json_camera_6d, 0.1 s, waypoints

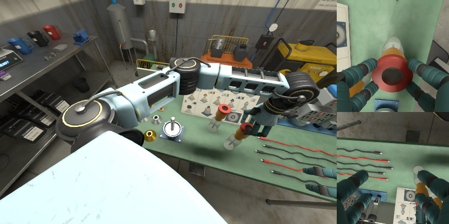R 394 172 267, 20 39 90, -96 -10 26, 66, tips 19 -41 131, 19 42 131, -19 41 131, -19 -41 131. L 347 67 482, 0 60 80, -16 79 -59, 39, tips 19 26 130, 19 -28 131, -19 -28 130, -19 27 130. Base. Camera 638, 0 -60 -80
{"right": {"position": [0.394, 0.172, 0.267], "rotation": [-0.187, 0.917, -0.352, -0.962, -0.097, 0.256], "gripper": 0.066, "thumb": [0.019, -0.041, 0.131], "index": [0.019, 0.042, 0.131], "middle": [-0.019, 0.041, 0.131], "ring": [-0.019, -0.041, 0.131]}, "left": {"position": [0.347, 0.067, 0.482], "rotation": [0.987, 0.129, -0.098, -0.162, 0.792, -0.588], "gripper": 0.039, "thumb": [0.019, 0.026, 0.130], "index": [0.019, -0.028, 0.131], "middle": [-0.019, -0.028, 0.130], "ring": [-0.019, 0.027, 0.130]}, "base": [0.000, 0.000, 0.000]}

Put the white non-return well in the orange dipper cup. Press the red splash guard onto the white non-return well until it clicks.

{"right": {"position": [0.394, 0.171, 0.267], "rotation": [-0.186, 0.917, -0.352, -0.962, -0.097, 0.256], "gripper": 0.067, "thumb": [0.019, -0.041, 0.131], "index": [0.019, 0.042, 0.131], "middle": [-0.019, 0.041, 0.131], "ring": [-0.019, -0.041, 0.131]}, "left": {"position": [0.347, 0.063, 0.479], "rotation": [0.987, 0.128, -0.098, -0.161, 0.786, -0.596], "gripper": 0.024, "thumb": [0.018, 0.003, 0.122], "index": [0.020, 0.009, 0.114], "middle": [-0.018, 0.008, 0.114], "ring": [-0.018, -0.009, 0.114]}, "base": [0.000, 0.000, 0.000]}
